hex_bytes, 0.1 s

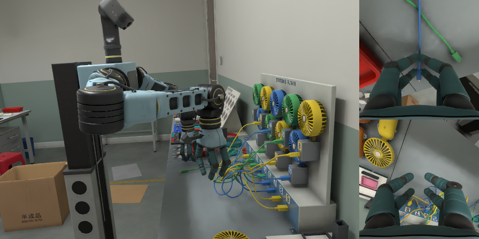R 74 325 746, 0 100 0, -47 0 88, 20, tips 19 -18 131, 19 18 131, -19 18 131, -19 -18 131. L 18 454 1208, 1 100 0, -46 0 -89, 0, tips 18 3 128, 19 -6 130, -19 -10 131, -19 11 131. Base. Camera 1288, -1 22 98, 100 7 0

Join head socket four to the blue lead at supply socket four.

800800800800800800D0980080080080080080080080080080080080083B7D37747FA7FF9F9FFF800800800800800800800800800800800800800800800
